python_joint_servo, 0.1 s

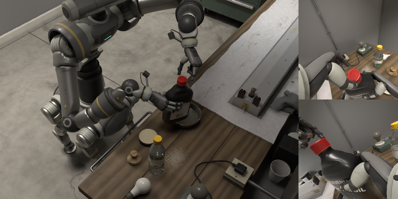R joints 54 33 -30 124 20 -58 107, 677 -66 182, 45 83 -32, 88 -47 2, 51, tips 8 6 104, 16 69 105, 3 70 105, -11 70 102, -22 70 92. L joints 134 27 -93 90 92 -57 62, 686 -44 298, -10 -41 -91, -97 24 0, 30, tips 13 -10 104, 13 -69 105, 5 -37 62, -9 -34 55, -18 -33 50. Torso joints 177. Camera 1106 -824 1106, -41 54 -73, 79 61 1
right.servo_j([0.950, 0.583, -0.524, 2.168, 0.349, -1.010, 1.863])
right.gripper.move(0.051)
right.move_thumb(0.008, 0.006, 0.104)
right.move_index(0.016, 0.069, 0.105)
right.move_middle(0.003, 0.070, 0.105)
right.move_ring(-0.011, 0.070, 0.102)
right.move_little(-0.022, 0.070, 0.092)
left.servo_j([2.344, 0.477, -1.615, 1.573, 1.611, -0.993, 1.090])
left.gripper.move(0.030)
left.move_thumb(0.013, -0.010, 0.104)
left.move_index(0.013, -0.069, 0.105)
left.move_middle(0.005, -0.037, 0.062)
left.move_ring(-0.009, -0.034, 0.055)
left.move_little(-0.018, -0.033, 0.050)
torso.move(0.177)

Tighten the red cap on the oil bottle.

right.servo_j([0.951, 0.583, -0.523, 2.170, 0.350, -1.012, 1.864])
right.gripper.move(0.037)
right.move_thumb(0.014, 0.045, 0.095)
right.move_index(0.017, 0.049, 0.102)
right.move_middle(0.004, 0.058, 0.103)
right.move_ring(-0.011, 0.065, 0.101)
right.move_little(-0.021, 0.068, 0.092)
left.servo_j([2.339, 0.520, -1.631, 1.655, 1.516, -0.942, 1.328])
left.gripper.move(0.034)
left.move_thumb(0.013, -0.007, 0.104)
left.move_index(0.013, -0.071, 0.105)
left.move_middle(0.005, -0.036, 0.063)
left.move_ring(-0.009, -0.034, 0.056)
left.move_little(-0.018, -0.033, 0.051)
